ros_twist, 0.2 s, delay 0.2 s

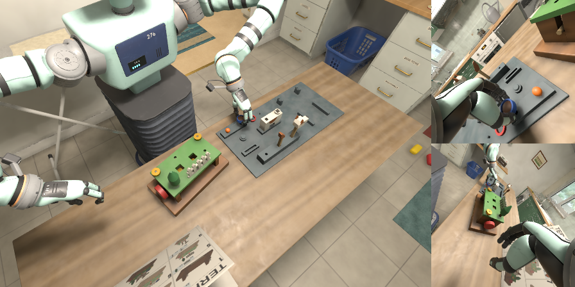R 428 -392 189, 0 0 -100, 53 85 0, 29, tips 12 18 104, 20 60 105, 5 60 105. L 442 141 57, 1 0 -100, -100 4 -1, 25, tips 13 -21 104, 20 -58 105, 5 -58 105. Base. Camera 767 -285 699, -40 37 -84, 69 73 -1

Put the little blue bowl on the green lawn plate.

right_twist: {linear: {x: 0.001, y: -0.004, z: -0.002}, angular: {x: 0.00, y: 0.00, z: 0.00}}
right_gripper: {position: 0.029}
right_thumb: {thumb_x: 0.000, thumb_y: 0.000, thumb_z: 0.000}
right_index: {index_x: 0.000, index_y: 0.000, index_z: 0.000}
right_middle: {middle_x: 0.000, middle_y: 0.000, middle_z: 0.000}
left_twist: {linear: {x: 0.033, y: -0.206, z: 0.111}, angular: {x: 0.02, y: -0.04, z: 0.59}}
left_gripper: {position: 0.011}
left_thumb: {thumb_x: 0.000, thumb_y: 0.013, thumb_z: 0.001}
left_index: {index_x: 0.001, index_y: -0.009, index_z: 0.004}
left_middle: {middle_x: 0.000, middle_y: 0.000, middle_z: 0.000}
cmd_vel: {linear: {x: 0.000, y: 0.000}, angular: {z: 0.00}}
